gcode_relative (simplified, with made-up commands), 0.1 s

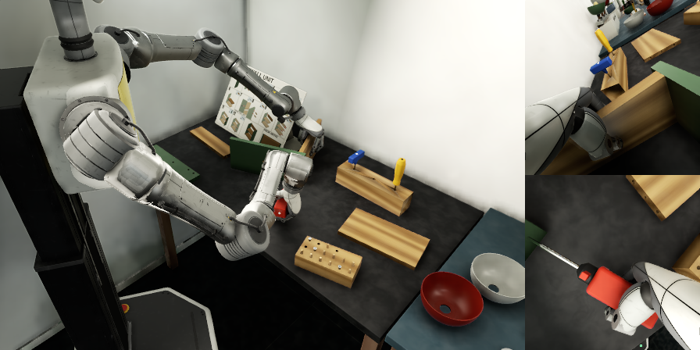R 520 69 787, -59 50 -64, 51 -38 -77, 0, tips 17 40 130, 23 58 132, 5 49 130, -11 57 129. L 743 310 825, 1 0 -100, -82 58 0, 10, tips 15 -30 134, 25 -55 136, 6 -56 134, -11 -57 132. Base. Camera 204 -923 1736, 21 76 -61, 96 -27 0

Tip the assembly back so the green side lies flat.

T1 G91 G1 X0.6 Y-0.6 Z2.2 A-0.1 B-0.1 C-0.2 S0.0
T2 G91 G1 X-0.2 Y0.4 Z0.4 A0.1 B0.1 C-0.2 S0.0
T2 M100 (thumb) 0.0 0.0 -1.0
